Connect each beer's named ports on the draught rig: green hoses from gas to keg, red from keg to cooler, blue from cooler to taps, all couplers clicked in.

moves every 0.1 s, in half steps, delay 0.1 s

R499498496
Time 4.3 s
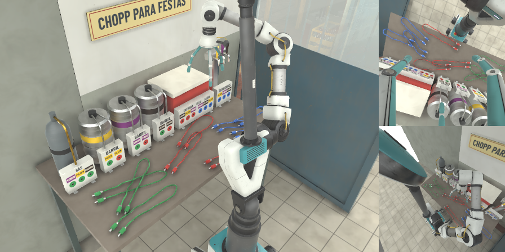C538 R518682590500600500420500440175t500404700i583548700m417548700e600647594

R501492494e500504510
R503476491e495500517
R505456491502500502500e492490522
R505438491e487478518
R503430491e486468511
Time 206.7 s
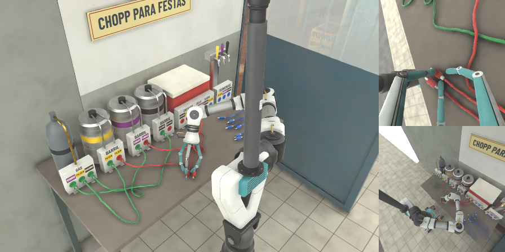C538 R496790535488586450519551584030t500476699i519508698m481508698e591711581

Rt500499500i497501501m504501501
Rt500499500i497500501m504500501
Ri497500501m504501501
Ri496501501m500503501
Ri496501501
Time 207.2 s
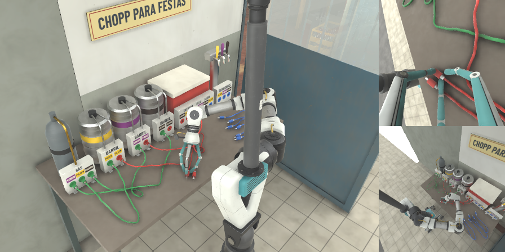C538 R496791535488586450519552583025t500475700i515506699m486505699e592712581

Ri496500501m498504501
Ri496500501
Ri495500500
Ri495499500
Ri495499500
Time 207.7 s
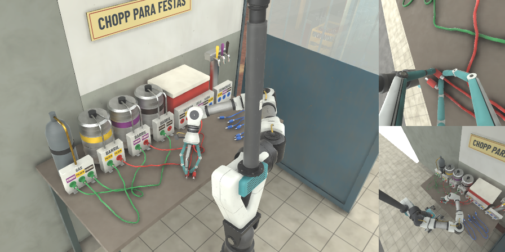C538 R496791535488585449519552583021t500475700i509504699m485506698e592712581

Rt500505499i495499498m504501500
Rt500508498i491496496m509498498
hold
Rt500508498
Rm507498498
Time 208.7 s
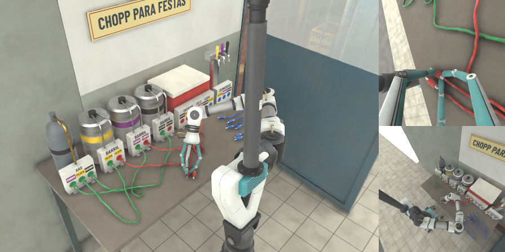C538 R497791535488585449519552583018t500476699i507503699m487505698e592712581

hold
hold
hold
R502480498
R501452496502504500500
R499416494502510500500m507498498
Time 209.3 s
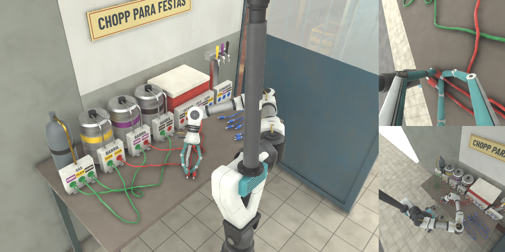C538 R497790535488585449519552583015t500480698i507502699m487505698e592712581

R496392489500516500500i490497497m510496497e522458496
R494380487500520500500t500503499i488497495m512496496e524454496
R491376483498524500500t500504499i487496495m513495496e526456496
R490376479498526500500i487497495e521456494
R490378475498528500500m513495495
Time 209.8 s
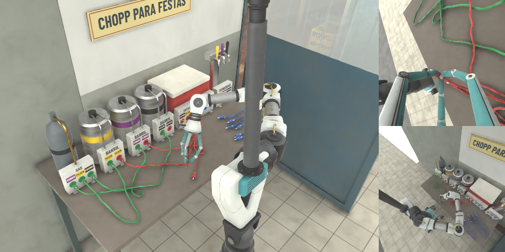C538 R495768533482585451529552580012t500482698i506501698m487505698e596704580

R488378468498532500500i487498495
R487382460498534500500i486498495
R484384452496538501500i486499495m512496496
R483388446496540503500
R480388443496540503500t500502500i486499495e503448493
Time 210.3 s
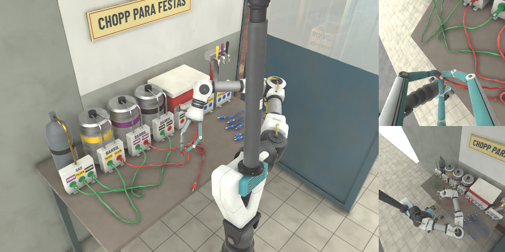C538 R492744527470585456547553570012t500483698i506502698m487506698e599695579

R480390441498540502500e499440492
R480396443498540502500i486499495m513496496
R483408446498536500500i485500495
R486422456498530502500m514496495
R490440463498524500500t500501500m514496495
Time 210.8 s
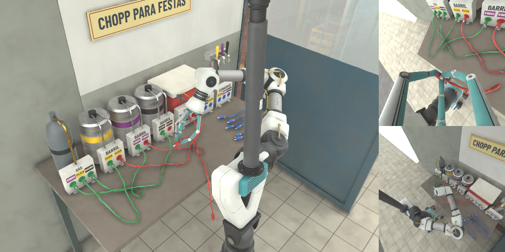C538 R487723517458584465563555554012t500483698i505503698m487506699e597683577

R494462477
R496480487498508500500m514496495
hold
hold
hold
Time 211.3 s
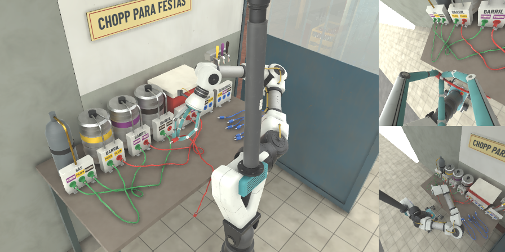C538 R486716513455583468568556548013t500483698i505504698m486507699e595678576

Rm515497495
Rt500500499
Ri487499495
R499500496
Rt500500501
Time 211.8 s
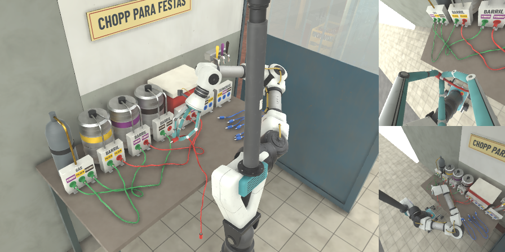C538 R486716513454583467568556548013t500483697i505504699m487507699e595678576

Rm515496494
Ri486498495
Rm515496495
Ri487498495
hold
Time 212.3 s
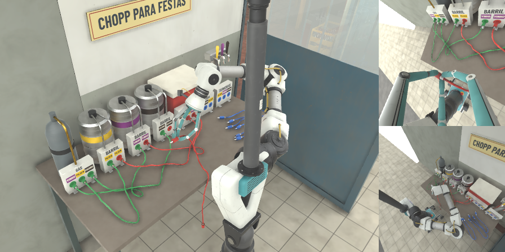C538 R485717513455583467568556548013t500482698i505503699m487507699e595678576

hold
hold
hold
hold
Rt499500500m516496494
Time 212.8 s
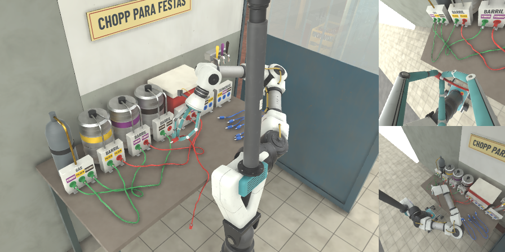C538 R485717513454583467568556548013t500482698i505503699m487508699e595678576

hold
R500500498
Ri487499495m515496495
hold
hold
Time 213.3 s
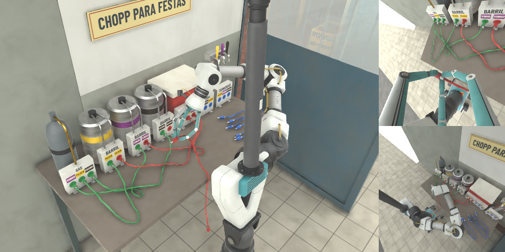C538 R485717513455583467568556548013t500482698i505503699m487508698e595678576

hold
hold
hold
hold
hold
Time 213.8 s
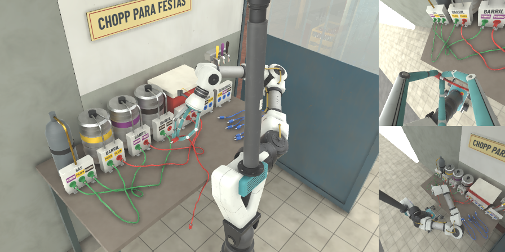C538 R485717513455583467568556548013t500482698i505503699m487508698e595678576

hold
hold
hold
hold
hold
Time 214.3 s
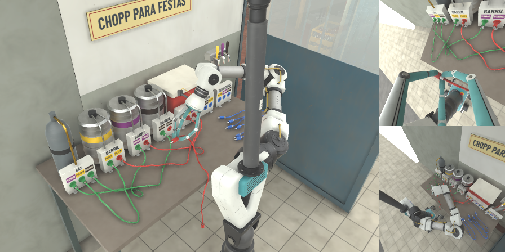C538 R485717513455583467568556548013t500482698i505503699m487508698e595678576

Rt499500500
Rt499500500
Rt499500500m515495495
Rt499500500
Rt499500500
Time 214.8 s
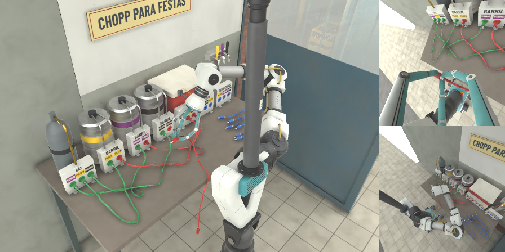C538 R485717513454583467568556548013t500482698i505503698m487508698e595678576

Rt499500500
hold
hold
hold
hold
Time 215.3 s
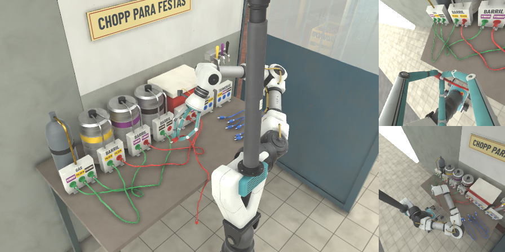C538 R485717513454583467568556548013t500482698i505503698m487508698e595678576

hold
hold
hold
Rt499501500
Rt499501500
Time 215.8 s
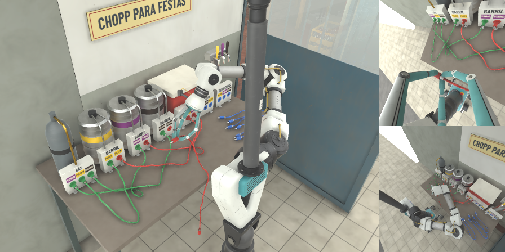C538 R485717513455583467568556548013t500482698i505503698m487508698e595678576

hold
hold
hold
Rm514495495
hold
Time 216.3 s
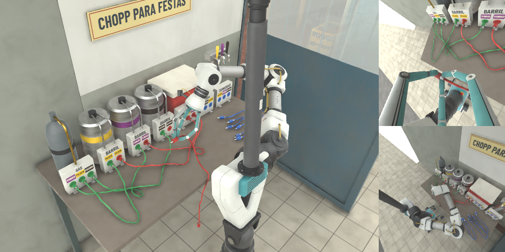C538 R485717513455583467568556548013t500482698i505503698m487508698e595678576

hold
hold
hold
hold
hold
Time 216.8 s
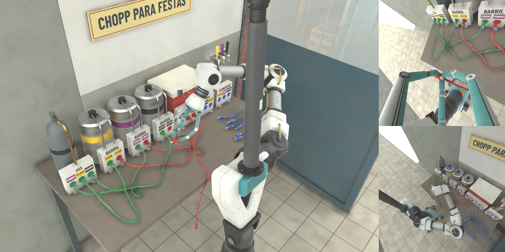C538 R485717513455583467568556548013t500482698i505503698m487508698e595678576

Rt499501500
Rt499501500
Rt499501500
hold
hold
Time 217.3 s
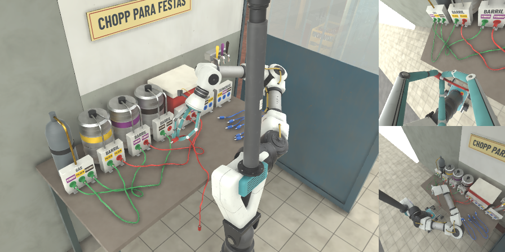C538 R485717513455583467568556548013t500482698i505503698m487508698e595678576

hold
hold
Ri488499496
hold
hold
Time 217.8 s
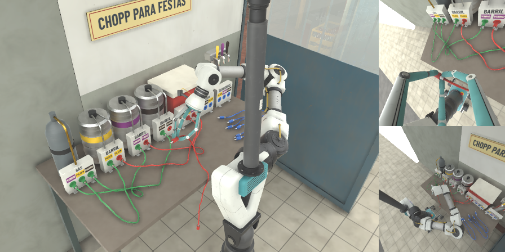C538 R485717513455583467568556548013t500482698i505503698m487508698e595678576

Rt499501499
Rt499501499m515494494
R501494494t499501500
R508474488499500504500t499500500
R515448479495500507500m514495495e530496495
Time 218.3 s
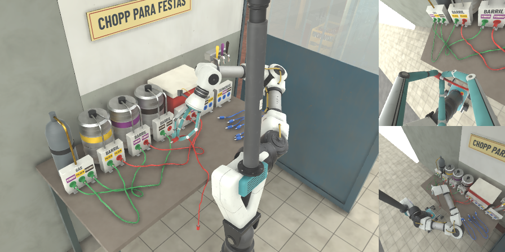C538 R485717513454583467568556548013t500482698i505503699m487507698e595678576

R525416469492500514500t499501500e541492489
R532394462489500516500t499501500e544490486
R537378457487498518500t499501500e544492486
R539370455485498519500t499501500e542492487
R537368455485500519500t499501500e536488486
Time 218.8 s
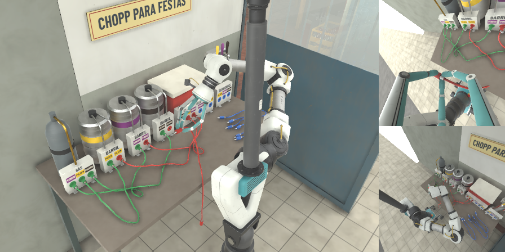C538 R490698507447576462561565544013t500482698i505503699m487507698e601675574

R533366456485500519500t499501500e530486487
R528366461487500518500t499501500e524480486
R522366464487498518500t499501500
R515366469487500517500t499501500
R507366472487500517500
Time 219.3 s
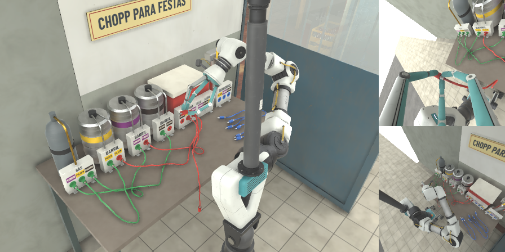C538 R496670499437564455552577537013t500482698i506503699m487507698e605670571

R502366477489500516500
R497366480489498516500e486466488
R495368483491500516500
R493368485491500516500
R491366485491500516500
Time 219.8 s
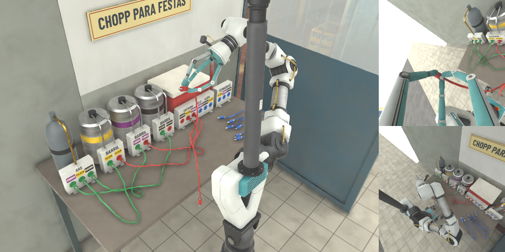C538 R495642495431553451543585531013t500482698i506503699m487507698e601663568

R489368486488500514500
R489372486488500514500e474458480
R489380486490500514500
R488398492492500512500
R486418498493500509500
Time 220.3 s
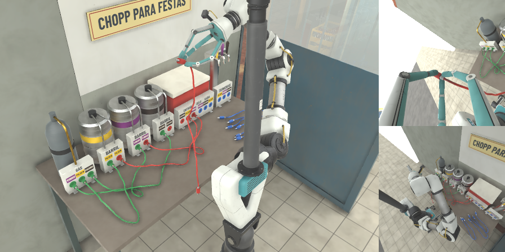C538 R493615493426542447534591525013t500482698i506503699m487507698e595653564

R479444510495500507500
R474464517
R471480521
R468490524
R468494524500502502500
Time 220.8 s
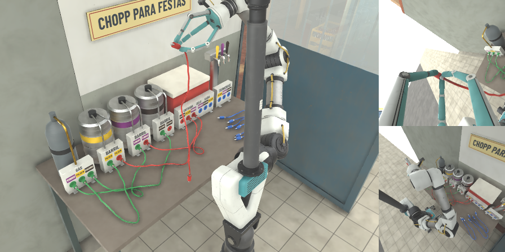C538 R489605496425538446531592522013t500482698i506503699m487507698e589649562

R468498526
R470498525
R468500526e489506506
R468498526e489504504
R468498526e487504504
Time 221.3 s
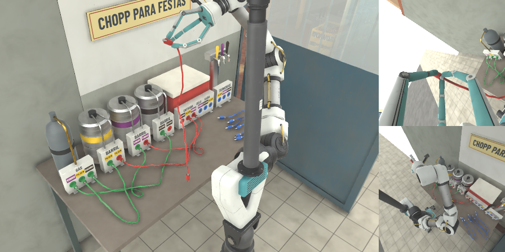C538 R482605502424538446531593522013t500482698i506503699m487507698e585649563

R470498525e485506505
R468500528500500500500e483506505
R468500528
R472498523
R480498514
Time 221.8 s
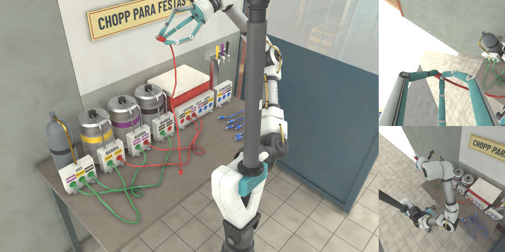C538 R476605509425538446531593522013t500482698i506503699m487507698e581649563

hold
hold
hold
hold
hold
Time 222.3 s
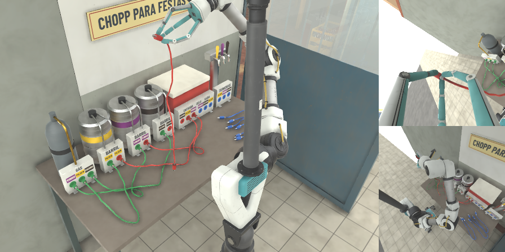C538 R474605510424538446531593522013t500482698i506503699m487507698e579649563

hold
R501498494
hold
hold
hold
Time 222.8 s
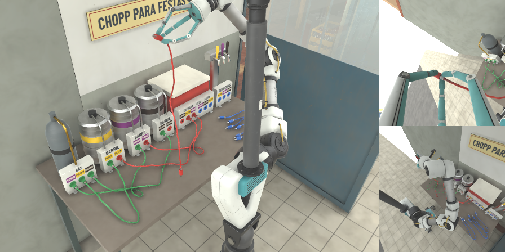C538 R474605510424538446531593522013t500482698i505503699m487507698e579649563

hold
hold
hold
hold
hold
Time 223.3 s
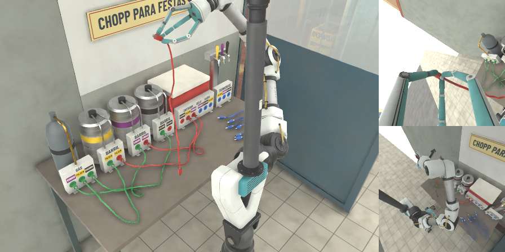C538 R474605510424538446530593522013t500482698i506503699m487507698e579649563

hold
hold
hold
hold
hold
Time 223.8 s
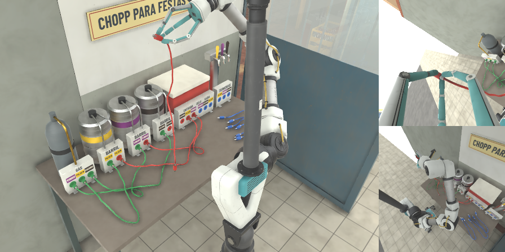C538 R474605510424538446530593522013t500482698i506503699m487507698e579649563

hold
hold
hold
hold
hold
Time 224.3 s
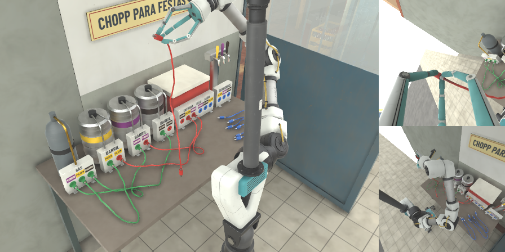C538 R474605510424538446530593522013t500482698i505503699m487507698e579649563

hold
hold
hold
hold
hold
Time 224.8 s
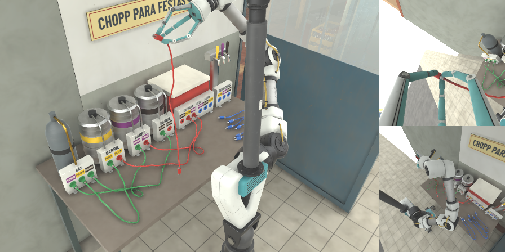C538 R474605510424538446531593522013t500482698i506503699m487507698e579649563

hold
hold
hold
hold
R497518482
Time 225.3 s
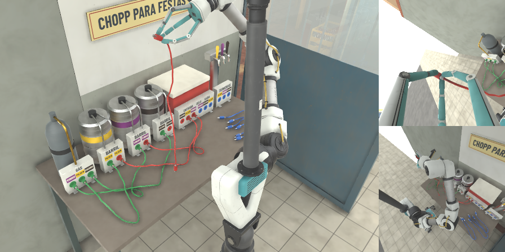C538 R474605510424538446530593522013t500482698i506503699m487507698e579649563

R493538469502500498500
R489556457503500495500
R491562457
R501568469503500495500
R516572489503500495500
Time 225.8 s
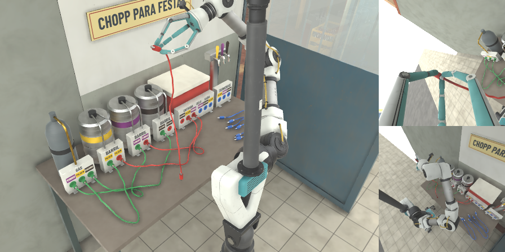C538 R472614505425539447532592523013t500482698i506503699m487507698e581651565

R538574520505498493500e553548525
R552574544505498493500
R563574560505500493500
R568574563505500493500
R570576565505502493500t499501499
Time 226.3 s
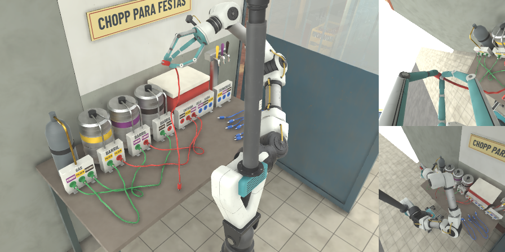C538 R481629511427543448535590525013t500482698i506503699m487507698e590660569

R568578565505502493500t499501499
R573586569507504491500t499501500e586568505
R578596574507506491500t499500500e597574497
R582606577508508490500e606580490
R585612581508510488500e605584484
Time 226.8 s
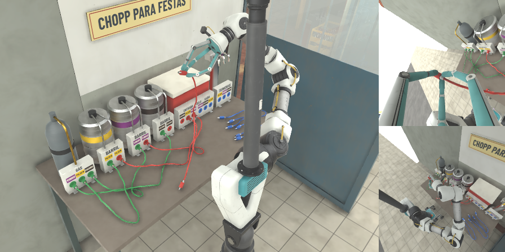C538 R496647526427549451540587527013t500482698i506503699m487507698e607674572

R583616581508512488500t499501500m514494495e605586476
R583618581508514486500t499501500e604580466
R581620581506516487500t499501500
R579620582506520487500t499501500m514495495
R575620582506524487500t499501500
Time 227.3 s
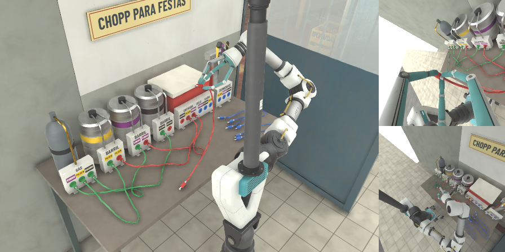C538 R513672544427556461549583527013t500482698i506503699m487507698e628691567

R571620583508530486500t499501500
R569622583507536485500t499501500
R566622586507540485500t499501500
R562622587505542483500t499501500
R558624587503544483500t499501500
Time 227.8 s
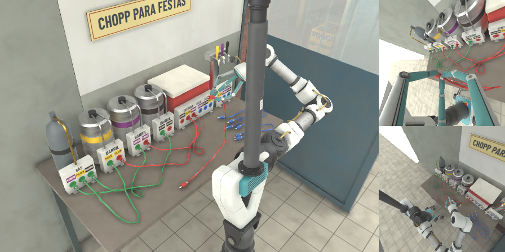C538 R527697564426564480562577517013t500482698i506503699m487507698e646704554

R544628588503548483500t499501500
R527632587502552486500
R500634581502554487500
R473636578500556490500t499501499
R445634570501556494500e491500516
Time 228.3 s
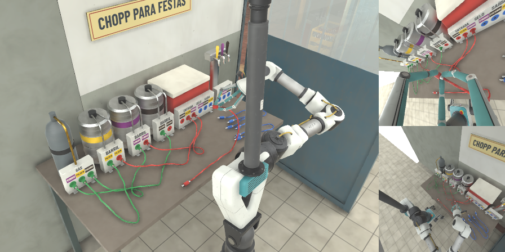C538 R534725584430571506571570494013t500482698i506503699m487507698e656710542

R424630564501556496500t499500500e469494542
R411626560502554498500t499500500i487499495m515494494e450488561
R407624559500554498500t500504498i490494495m511494496
R408620554500552498500t500504498
R413612551500548498500t500503499i489496496
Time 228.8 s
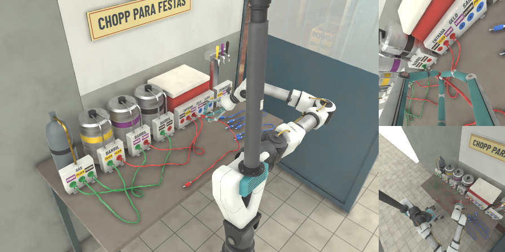C538 R519752599440574530566568466011t500484697i506500698m487506698e649707550

R423596548502540500500i489499496m512496496
R434578544502532502500
R446564538502522502500i489500496
R451554535502516502500i488501496e438494541
R455550534502512502500
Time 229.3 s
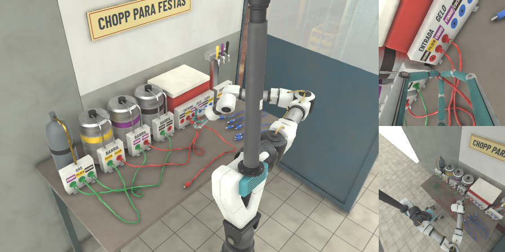C538 R506771610449574544556568452010t500484697i505500698m487506698e632705566

R457546536503510504500t500501500
R463540531m513495496
R472532523502504502500
R482518513i488501497
Ri488501496
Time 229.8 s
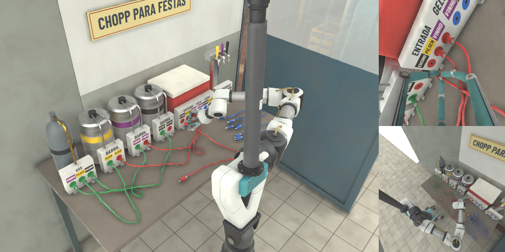C538 R498780617450572548552569449010t500484697i505501698m487506698e621705572

hold
hold
Rm513496495
Rt500500501i487501496
Rm514495495
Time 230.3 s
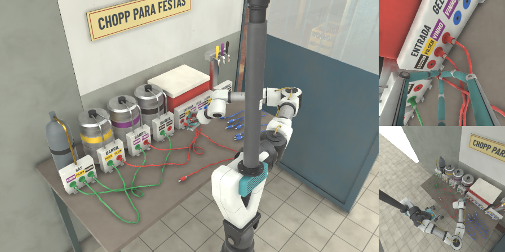C538 R498780618451572548552569450010t500485697i505501698m487506698e619705573

hold
Ri487501496
Rm513496496
Rt500499500
hold
Ri487501496m514495495
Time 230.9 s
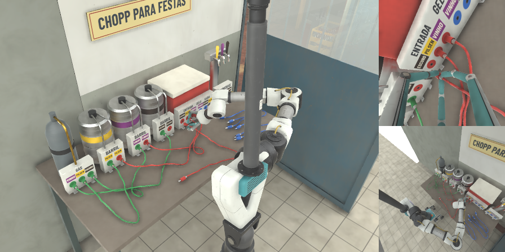C538 R498780618451572548552569450011t500484698i505502698m487506698e619705573

R500498498
hold
R500496500
hold
R500496498
hold
Ri488501496
hold
R500498502
R504498510
